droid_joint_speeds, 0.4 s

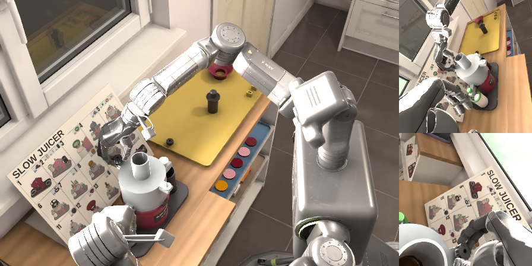R joints 122 28 -104 89 88 -59 42, 582 -58 1021, 0 0 -100, 92 39 0, 18, tips 15 31 124, 24 64 125, 6 64 124, -10 42 56, -22 41 51. L joints 102 49 -48 81 114 -107 -31, 460 261 1154, 0 -1 -100, -20 98 -1, 32, tips 15 -23 124, 24 -70 125, 6 -70 125, -10 -40 66, -22 -39 59. Torso joints 219. Base. Camera 261 667 1957, 8 -67 -74, -99 -13 0

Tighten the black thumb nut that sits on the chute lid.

[0.19, -0.61, -0.29, -0.30, -0.07, -0.95, 2.03, 0.97, 0.000, -0.002, 0.000, 0.000, 0.000, 0.000, 0.000, 0.000, 0.000, 0.000, 0.000, 0.000, 0.000, 0.000, 0.000, 0.00, 0.00, 0.00, 0.00, 0.00, 0.00, 0.00, 0.67, 0.000, 0.000, 0.000, 0.000, 0.000, 0.000, 0.000, 0.000, 0.000, 0.000, 0.000, 0.000, 0.000, 0.000, 0.000, 0.001, 0.000, 0.000, 0.000]
